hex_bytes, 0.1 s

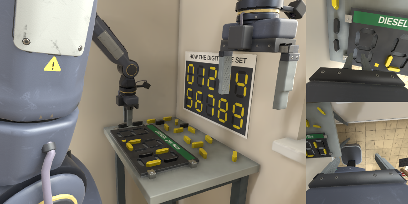R 170 82 383, 0 100 0, 44 0 -90, 110. L -104 305 867, -4 99 11, 47 11 -88, 24. Base. Camera 360, 0 25 97, 100 0 0

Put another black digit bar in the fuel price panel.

80080080080080080000082F6EE8538517E87DFC87800800800
